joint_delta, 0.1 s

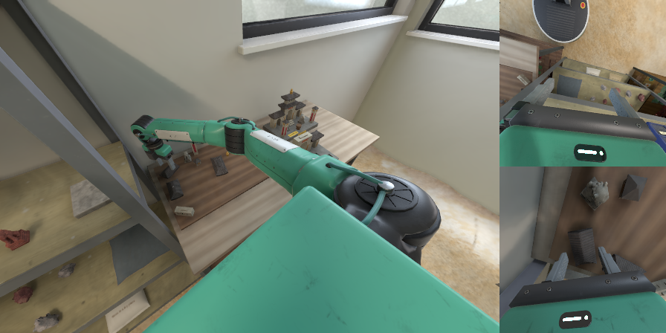R joints 74 12 -78 50 -108 86 100, 760 -103 904, 0 -1 -100, -89 -46 0, 60. L joints 128 70 -91 140 125 -102 73, 316 280 1221, 0 0 -100, 0 100 0, 110. Torso joints 689. Base. Head -41 48. Camera 115 -50 1478, 50 -44 -75, -66 -75 0

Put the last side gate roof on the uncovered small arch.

R498504500506500500502500 B500500500
